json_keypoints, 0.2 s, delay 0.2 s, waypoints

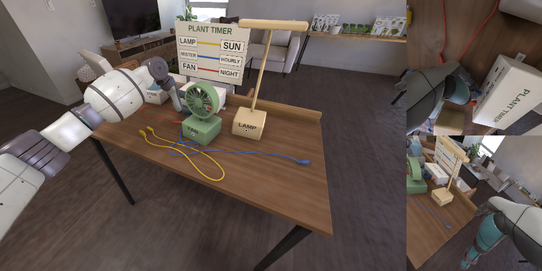R 535 -396 315, 0 0 -100, 100 0 0, 119, tips 21 -14 152, 30 130 154, 6 130 155. L 947 81 59, 46 -83 -30, 30 -17 94, 0, tips 22 -61 151, 30 -86 159, 9 -54 93. Base. Camera 257 6 452, 75 5 -66, 7 -100 0
{"right": {"points": [535.3, -396.0, 435.1, 465.8, -396.0, 315.1, 604.8, -396.0, 315.0], "thumb": [21.3, -13.6, 151.9], "index": [29.9, 129.6, 153.6], "middle": [5.8, 130.3, 154.5]}, "left": {"points": [891.5, 180.4, 95.5, 950.2, 78.9, 68.3, 944.1, 82.4, 49.6], "thumb": [21.6, -61.0, 150.7], "index": [29.6, -85.9, 158.6], "middle": [8.6, -54.4, 92.9]}, "base": [0.0, 0.0, 0.000]}

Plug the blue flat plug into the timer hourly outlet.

{"right": {"points": [535.8, -396.3, 434.8, 466.3, -396.3, 314.8, 605.3, -396.3, 314.8], "thumb": [21.2, -13.5, 151.9], "index": [30.0, 129.5, 153.6]}, "left": {"points": [894.2, 176.4, 96.5, 954.3, 75.5, 69.9, 947.0, 78.0, 51.4], "thumb": [24.5, -66.5, 149.0], "index": [29.0, -73.8, 156.5], "middle": [8.6, -54.3, 93.3]}}
